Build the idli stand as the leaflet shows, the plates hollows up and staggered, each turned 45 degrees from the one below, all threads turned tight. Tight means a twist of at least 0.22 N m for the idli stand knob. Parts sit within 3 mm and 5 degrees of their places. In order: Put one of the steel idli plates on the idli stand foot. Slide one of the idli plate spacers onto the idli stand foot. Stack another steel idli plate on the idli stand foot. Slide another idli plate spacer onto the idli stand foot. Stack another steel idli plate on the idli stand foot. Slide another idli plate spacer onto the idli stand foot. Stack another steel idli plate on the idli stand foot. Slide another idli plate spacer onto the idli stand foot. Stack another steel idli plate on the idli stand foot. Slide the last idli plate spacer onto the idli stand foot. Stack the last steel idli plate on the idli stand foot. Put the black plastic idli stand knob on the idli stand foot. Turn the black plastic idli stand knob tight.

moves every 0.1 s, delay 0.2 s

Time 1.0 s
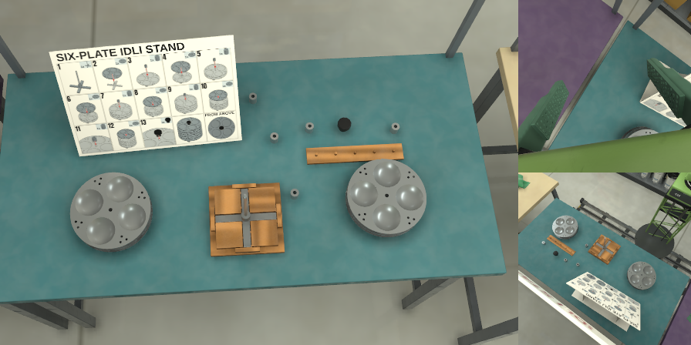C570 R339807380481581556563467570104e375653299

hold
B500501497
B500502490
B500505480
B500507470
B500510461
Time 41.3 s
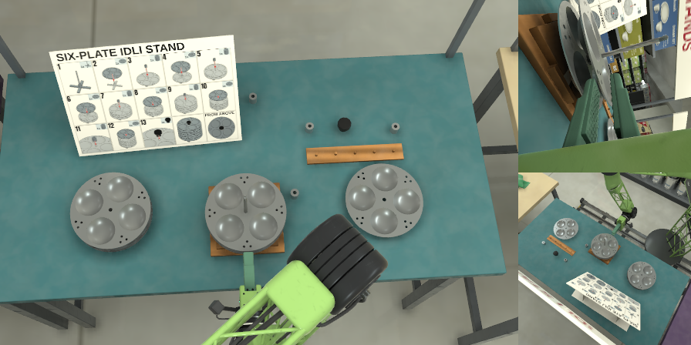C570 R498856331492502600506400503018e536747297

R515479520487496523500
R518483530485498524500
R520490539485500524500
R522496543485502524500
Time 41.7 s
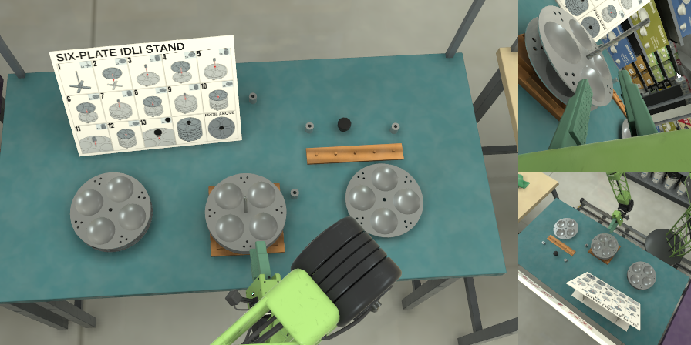C570 R505847338484516597537409521034e533724292

R524501548484505523500
R524503552484508522500
R524505554485511522500
R525506554486512521500
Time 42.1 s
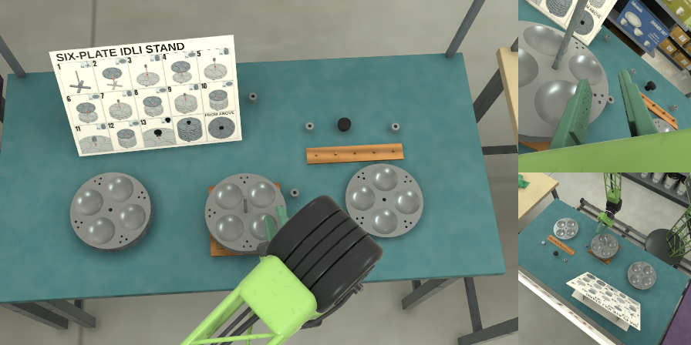C570 R514847359481532593566434536034e523711296

R524507555488513519500
R523509555489515517500
R521512556490515516500
R520514556492516516500
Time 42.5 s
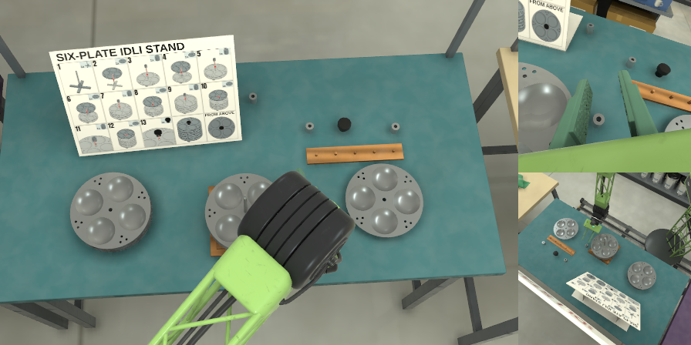C570 R525850383487544589588464531034e514710304

R518518555493516515500
R516520555494515513500
R513520550496514511500
R510518543497513510500
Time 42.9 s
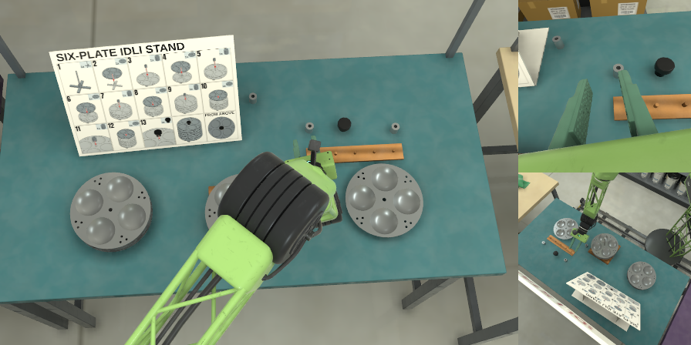C570 R533857407495552585598488513034e507719314

R507515530498509507500
R505510519499506504500
R502506509
R500502504
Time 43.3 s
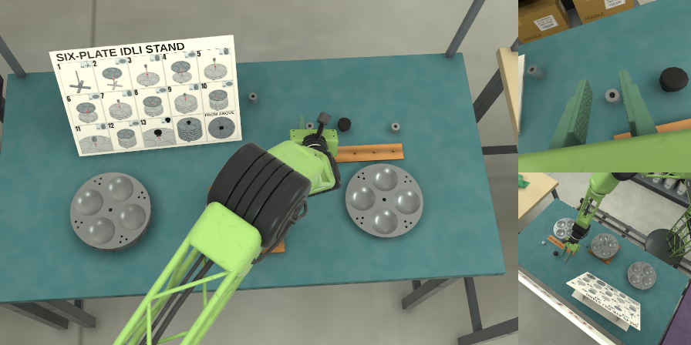C570 R536863421500555584600500500034e503728321

hold
hold
R500505499
R500510499
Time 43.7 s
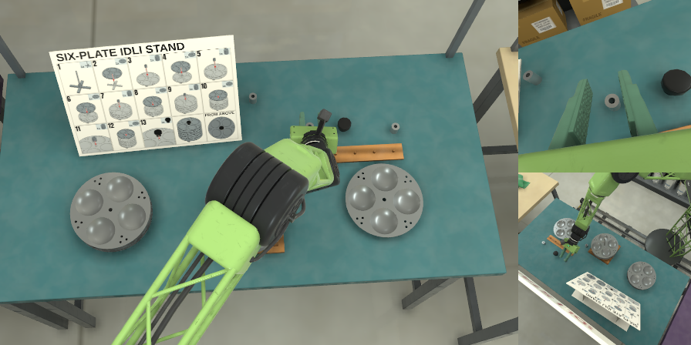C570 R536863422501555584600500499034e502729321

R501517500
R501521500
R500522500
R500519500
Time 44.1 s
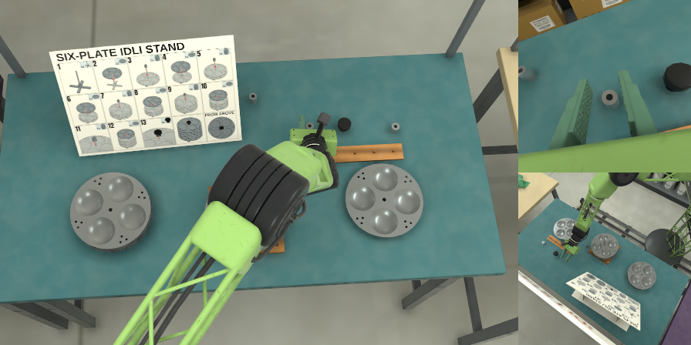C570 R536870422501555584600500499034e503734322

R500513500
R500508500
R500503500
hold
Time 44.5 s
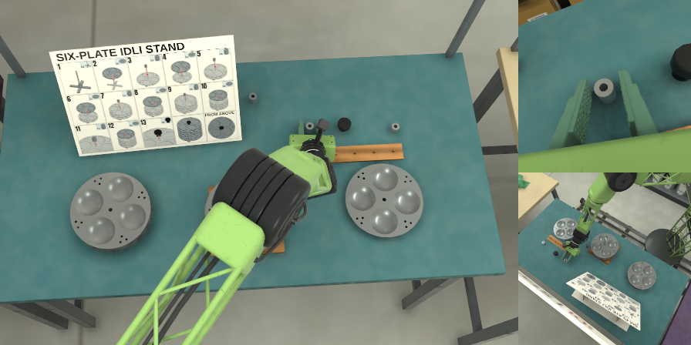C570 R536876422501555584600500499034e504740323

R500500500500501500476
hold
hold
hold
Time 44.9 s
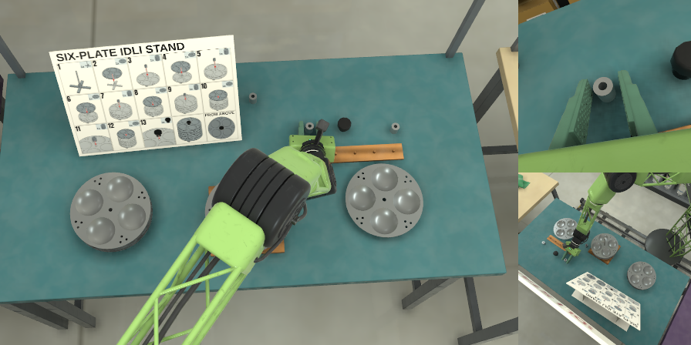C570 R536876422502555584600500498024e504740324

hold
hold
hold
hold
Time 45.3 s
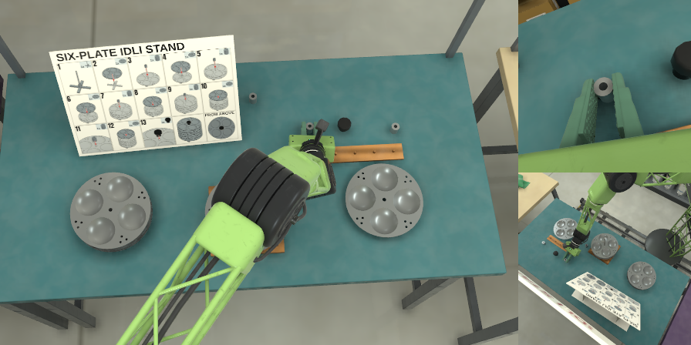C570 R536876422502555584600500498020e504740324

R500496500
R500491499
R499482499
R498475498
R494468492499499500500
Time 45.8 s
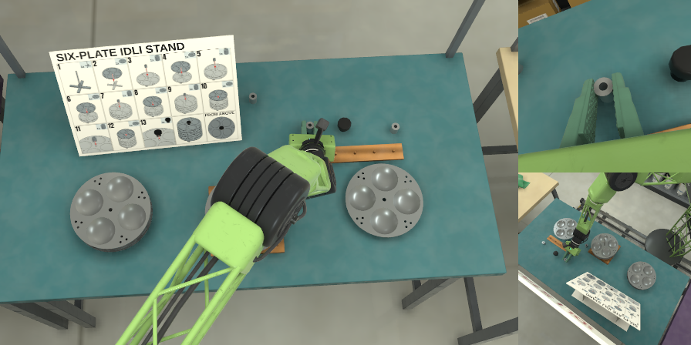C570 R536872422502554584600500498020e503736323

R490464484
R484461475500499500500
R479461468500498501500
R475463463
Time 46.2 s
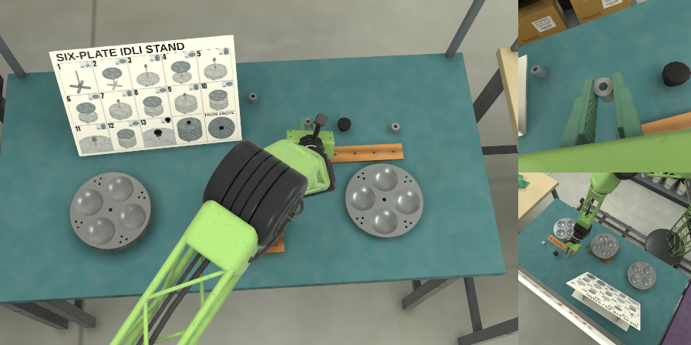C570 R532857415501555584600500499020e501719319

R472465459500498500500
R470467458500497500500
R470469456
R470471455499497501500
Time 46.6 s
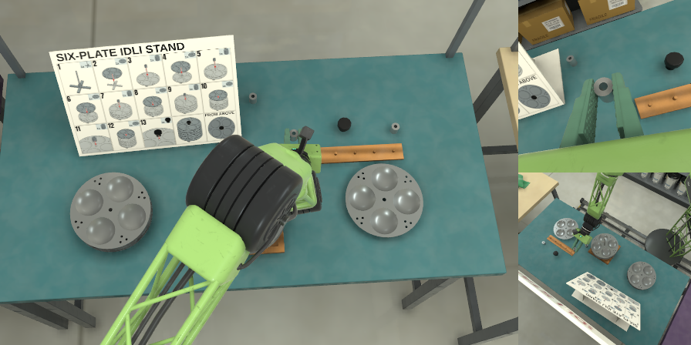C570 R521841398499554584600500501020e497699311

R468474455
R468477454500497500500
R468480453
R471485457500498501500
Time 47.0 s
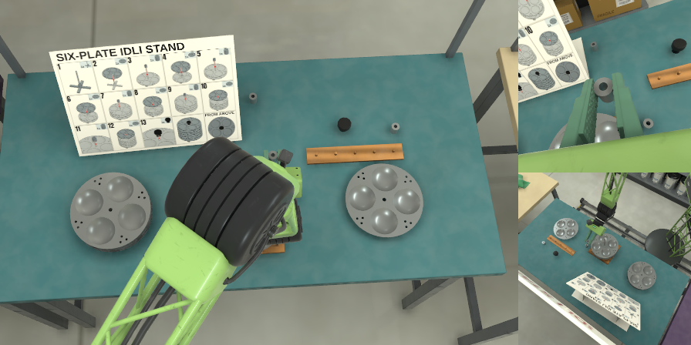C570 R507829378497555584600500504020e493683302

R474490463500498501500
R482495474
R489498483
R494499492500499500500
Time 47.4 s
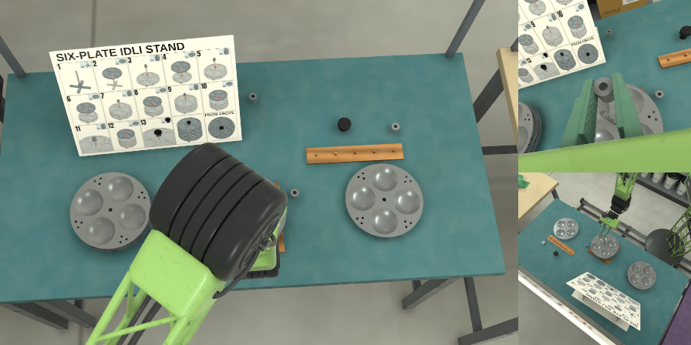C570 R497824362495555584600500506020e491675297

hold
hold
hold
R500504500
R500507500
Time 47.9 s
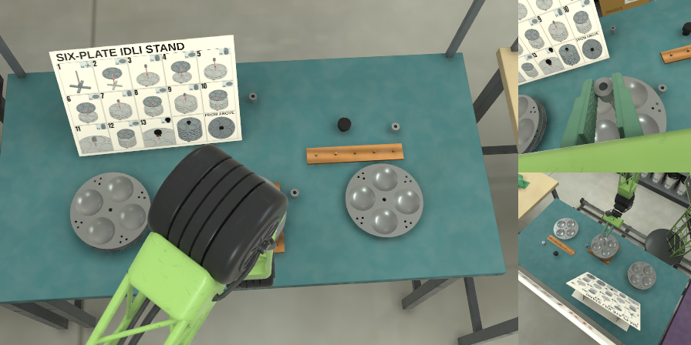C570 R495824360494555584600500507020e491675297

R500510500
R500510500
R500508500
R500506500
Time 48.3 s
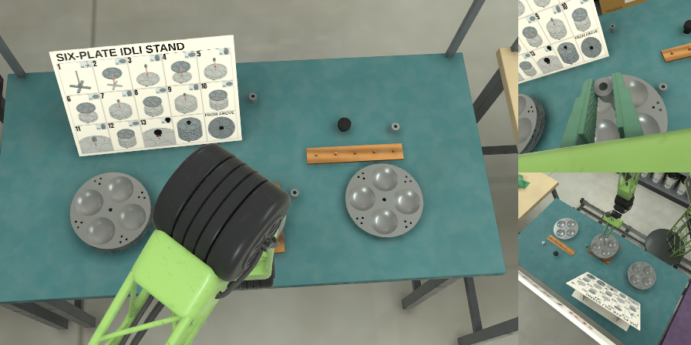C570 R495827360494555584600500507020e493678299

hold
hold
hold
R500507500
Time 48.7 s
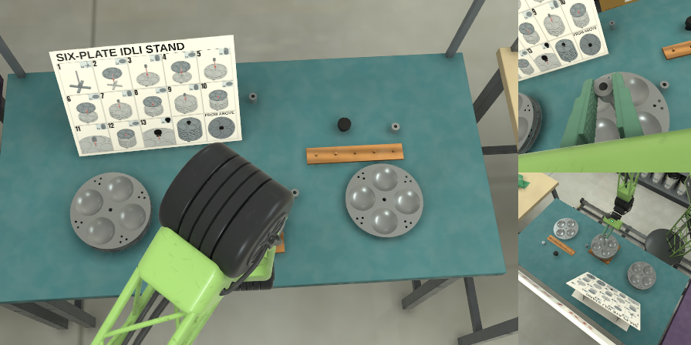C570 R495829360494555584600500507020e493679299

R500515500
R500527501
R500537500
R500543500
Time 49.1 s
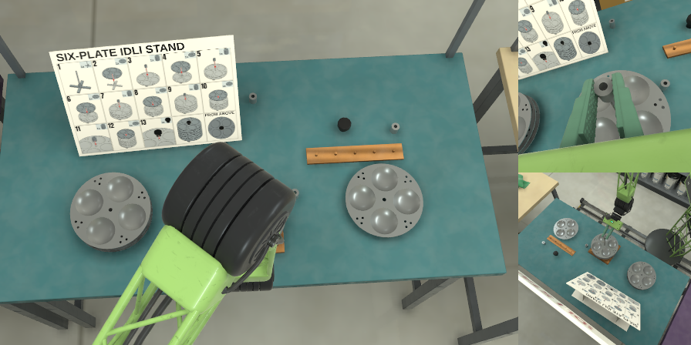C570 R495833360494555584600500507020e496685303

R500543500
R500536500
R500527500
R500516500
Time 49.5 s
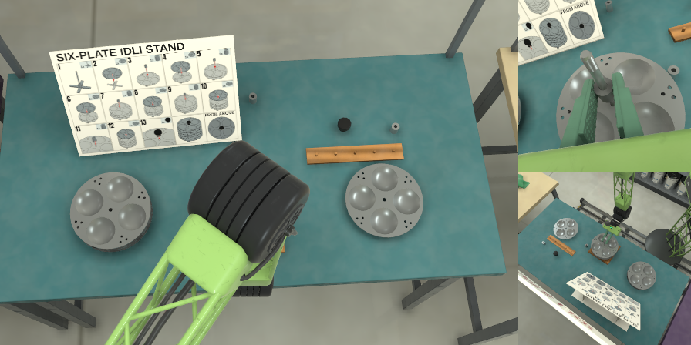C570 R495851360494555584600500507020e501703310

R500508499499500500500
R500503499
R500501500500500500514
R500500500
